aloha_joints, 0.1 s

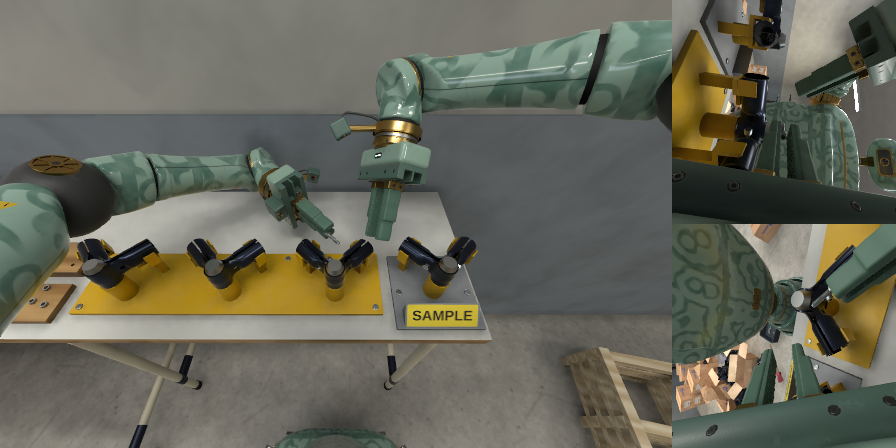R joints 117 19 -116 82 -64 111 -94, 411 -63 149, -70 18 -69, 70 38 -61, 20. L joints 92 19 -113 61 -34 115 -69, 444 18 117, -73 -68 0, -5 6 100, 9. Torso joints 269. Base. Head 0 50. Camera 172 0 449, 64 0 -77, 0 -100 0
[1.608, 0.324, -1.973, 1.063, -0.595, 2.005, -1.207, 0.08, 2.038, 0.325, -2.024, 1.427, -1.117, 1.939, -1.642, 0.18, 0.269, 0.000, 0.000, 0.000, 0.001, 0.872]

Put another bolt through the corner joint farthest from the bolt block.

[1.580, 0.296, -1.976, 1.009, -0.615, 2.029, -1.235, 0.00, 2.118, 0.350, -2.026, 1.538, -1.261, 1.900, -1.849, 0.18, 0.271, 0.000, 0.000, 0.000, 0.002, 0.872]
